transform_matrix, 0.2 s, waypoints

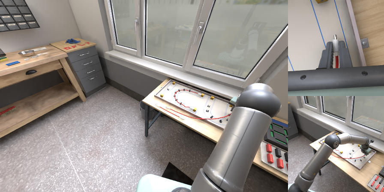R 653 -367 62, 27 -18 -94, -58 -81 -1, 10. Base. Camera 14 170 657, 72 17 -67, 23 -97 0
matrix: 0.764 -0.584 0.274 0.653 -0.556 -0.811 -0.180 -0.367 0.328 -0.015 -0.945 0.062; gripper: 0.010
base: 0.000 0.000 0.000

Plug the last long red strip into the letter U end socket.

matrix: 0.840 -0.426 0.336 0.694 -0.399 -0.905 -0.150 -0.382 0.368 -0.008 -0.930 0.046; gripper: 0.000
